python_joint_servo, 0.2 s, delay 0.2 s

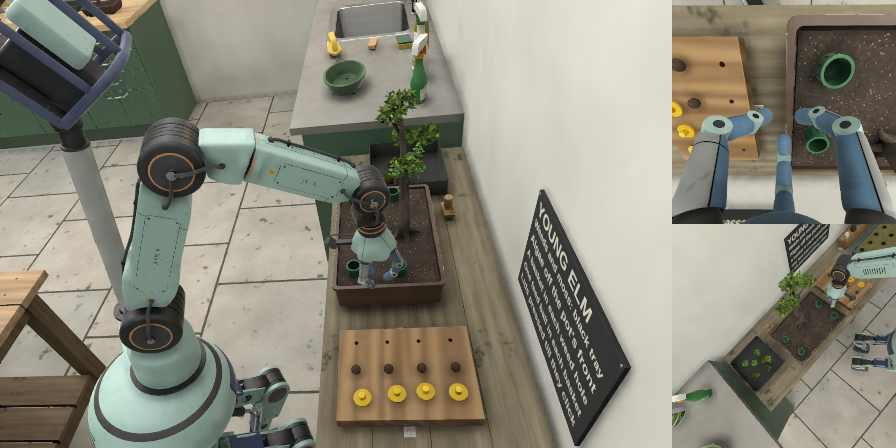R joints 16 10 102 3 57 -47, 426 -122 138, 0 -1 -100, 87 49 0, 31, tips 0 -24 146, 20 12 146, -20 12 146. Torso joints 160. Base. Camera 118 -694 911, 28 68 -68, 87 -47 -12
arm.servo_j([0.280, 0.169, 1.782, 0.055, 0.999, -0.813])
arm.gripper.move(0.031)
arm.move_thumb(0.000, -0.024, 0.146)
arm.move_index(0.020, 0.012, 0.146)
arm.move_middle(-0.020, 0.012, 0.146)
torso.move(0.160)
base.move(0.000, 0.000, 0.000)

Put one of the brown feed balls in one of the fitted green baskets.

arm.servo_j([0.472, 0.344, 1.584, 0.091, 1.032, -1.018])
arm.gripper.move(0.034)
arm.move_thumb(0.000, -0.026, 0.147)
arm.move_index(0.022, 0.013, 0.147)
arm.move_middle(-0.022, 0.013, 0.147)
